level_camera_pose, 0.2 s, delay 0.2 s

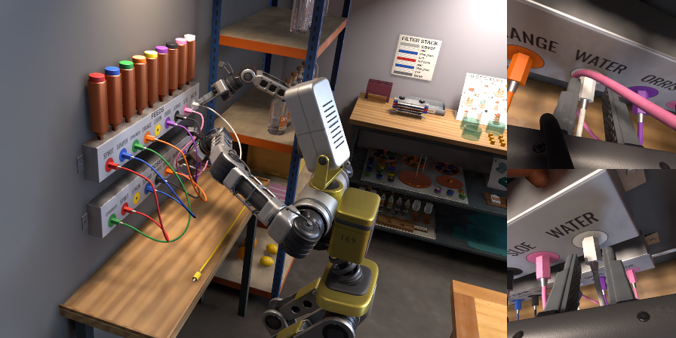R -134 645 1758, -78 62 5, 29 30 91, 24. L -186 830 1619, -68 64 35, 31 -18 93, 24. Base. Camera 1038, 4 46 89, 100 -10 0
R467661690422562505529530591024 L453707655432564535531482593024 B500500500

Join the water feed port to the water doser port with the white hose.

R480658686430569515544527585024 L470697658430556544535473590024
